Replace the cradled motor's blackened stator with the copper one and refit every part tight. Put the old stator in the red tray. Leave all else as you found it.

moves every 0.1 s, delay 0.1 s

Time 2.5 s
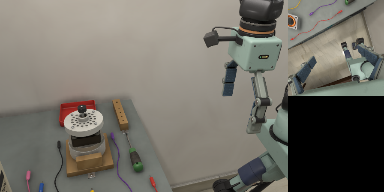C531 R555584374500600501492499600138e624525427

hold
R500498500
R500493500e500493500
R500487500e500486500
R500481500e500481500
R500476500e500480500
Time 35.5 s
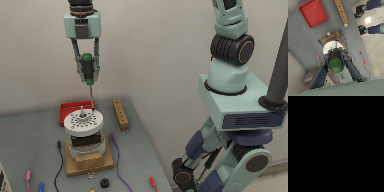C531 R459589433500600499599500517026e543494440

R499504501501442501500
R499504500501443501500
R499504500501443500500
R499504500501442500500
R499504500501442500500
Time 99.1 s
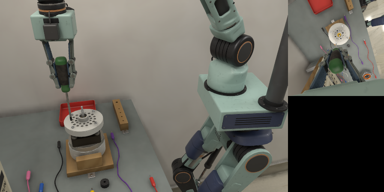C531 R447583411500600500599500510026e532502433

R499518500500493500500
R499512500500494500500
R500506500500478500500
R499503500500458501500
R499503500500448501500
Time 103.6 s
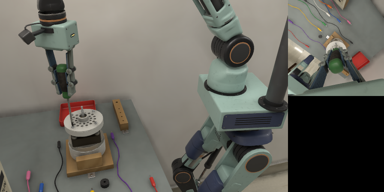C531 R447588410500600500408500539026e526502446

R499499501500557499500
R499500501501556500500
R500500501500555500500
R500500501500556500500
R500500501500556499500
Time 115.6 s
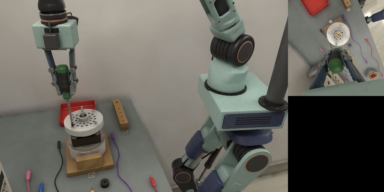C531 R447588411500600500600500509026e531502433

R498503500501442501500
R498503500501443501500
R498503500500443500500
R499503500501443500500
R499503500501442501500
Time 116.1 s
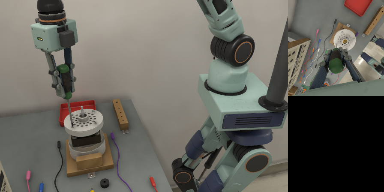C531 R446588411500600500543500590026e528502438

R500503500500442501500
R500503501500442500500
R500503500501442500500
R500503500501442501500
R501503501501443501500
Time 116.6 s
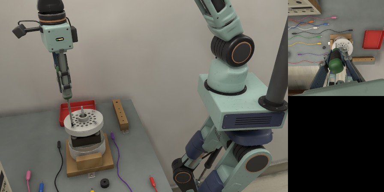C531 R446588410500600500443500582026e527502442

R501503501500442500500
R500503501501443500500
R501503501501442500500
R501503502501442501500
R501503502500443500500
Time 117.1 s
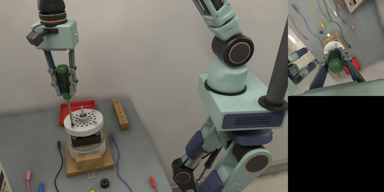C531 R447588410500600500400500491026e525502447

R500503503501442500500
R500503503501443500500
R500503503501446501500
R500503502501466500500
R500503502501486500500
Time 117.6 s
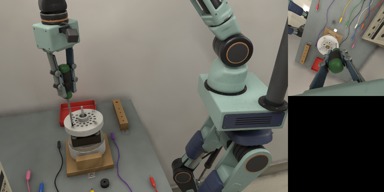C531 R448588410500600499452499412026e523503453

hold
hold
R499500501501503500500
R499497501501510500500
R499497501501528500500
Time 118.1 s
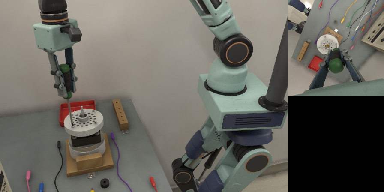C531 R447588410500600499453499412026e523503453

R500497500501546500500
R500499499501554500500
R499500498501555500500
R499500499500555499500
R499500500500556499500
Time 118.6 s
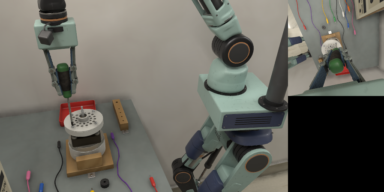C531 R447588410500600501402500480026e525502449

R498500500500556500500
R498500500500556500500
R499500500500556500500
R499500501500555500500
R499500501501556499500
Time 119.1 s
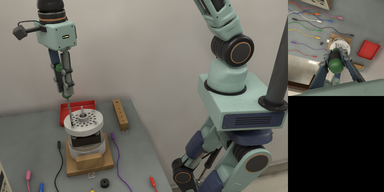C531 R446588410500600500434500575026e526502444

R499500501500556499500
R500500501500557500500
R501500501500556500500
R500500501501556499500
R500500501501556499500
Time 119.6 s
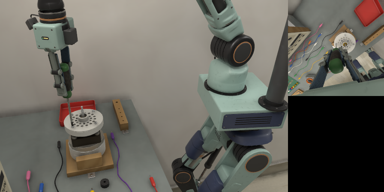C531 R446588411500600500531500595026e528502440

R500500501500556500500
R501500502500555500500
R501500501500557499500
R501500500501557499500
R501500500501556500500
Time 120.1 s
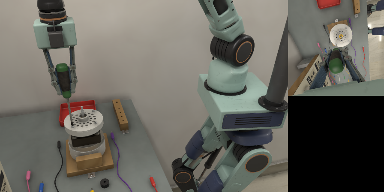C531 R446588412500600500598500519026e530502435

R502500500501553500500e505502487
R501503500500540500500
R500505500501522500500
R499504501501490500500
R498503501501460500500
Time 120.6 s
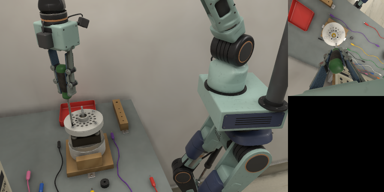C531 R447588411500600500589500454026e532503430

R498503501500446501500
R499503501500443501500
R499503501500442501500
R498503500501443500500
R498503500501442500500
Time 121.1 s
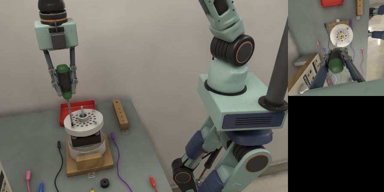C531 R447588411500600500593500538026e530502435

R499503500501442501500
R499503501500442501500
R499503500500441500500
R499503500501442500500
R500503500501442501500
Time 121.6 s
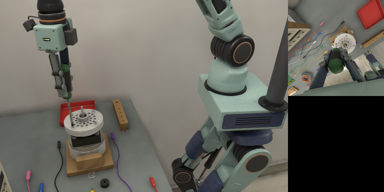C531 R446588411500600500502500600026e528502440

R500503500500443501500
R500503501500443500500
R500503500501442500500
R501503500501442501500
R501503501501442501500
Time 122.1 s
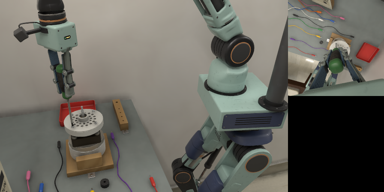C531 R447588410500600500414500552026e526502444

R501503502500443500500
R500503502500443500500
R501503502501442500500
R501503502501442501500
R500503502501446500500
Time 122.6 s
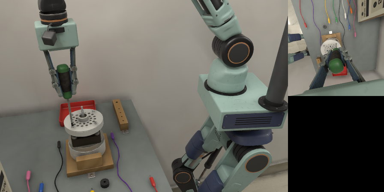C531 R447588410500600500412500452026e524502450

R500503502501465500500
R500503502501487500500
hold
hold
R499500501501503500500
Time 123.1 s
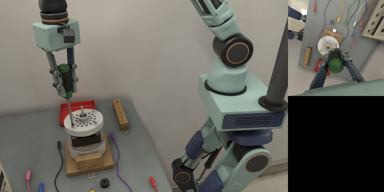C531 R448588410500600499438499421026e524502452

R499497501501510500500
R499497501501525500500
R499498500501541500500
R499499500501549500500
R499500499501551499500
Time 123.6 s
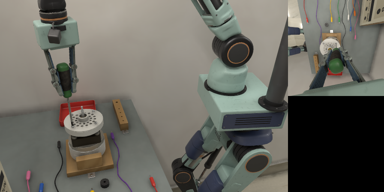C531 R447587410500600500410500457026e524502450

R499500500500550500500
R499500500500551500500
R499500500500551500500
R499500499500551499500
R499500500500551499500
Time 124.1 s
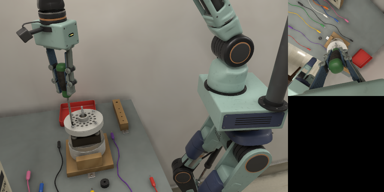C531 R447587410500600500412500548026e526502446

R499500501500551500500
R499500501500551500500
R500500501500550500500
R500500501500551500500
R500500501500551499500
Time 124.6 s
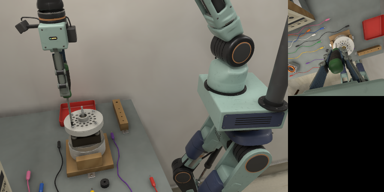C531 R446587411500600500489500599026e527502442

R500500501500550499500
R500500501500547500500
R500502501500537500500
R500505500501522500500
R499505500501490500500
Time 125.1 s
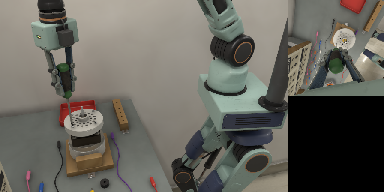C531 R446588411500600499564501577026e529502438

R499503500501461501500
R499503500500447501500
R499503500500444501500
R499503500500444500500
R500503500501443501500
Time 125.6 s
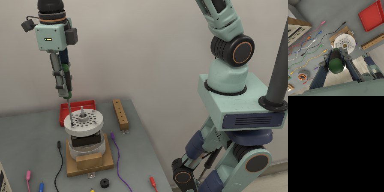C531 R446588411500600500505500600026e527502441

R500503500501443501500
R500503500500444501500
R500503501500444500500
R501503501500444501500
R501503501501443501500
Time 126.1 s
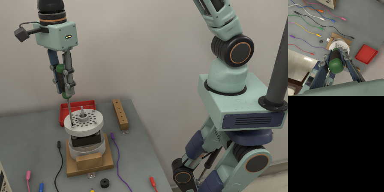C531 R447588410500600499412500547026e526502445

R501503501501444501500
R500503501501444500500
R500503502501444500500
R501503502501444500500
R501503502500444501500
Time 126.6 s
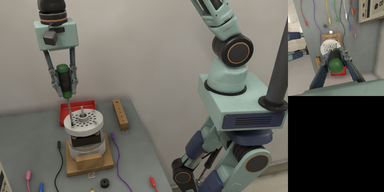C531 R447588410500600500414500449026e524502450

R501503503500443500500
R500503503501443500500
R500503502501443500500
R500503503501447500500
R500503503500466500500
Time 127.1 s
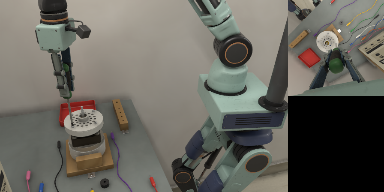C531 R447588411500600500498500400026e522503456

hold
R500503501501497500500
hold
R500502501
R500497501501498500500
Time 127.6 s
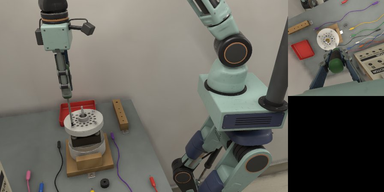C531 R447588411500600499518499402026e521504458

R500492501501496500500
R500489501
R500491501500502500500
R499495502500522500500
R498498504500542499500
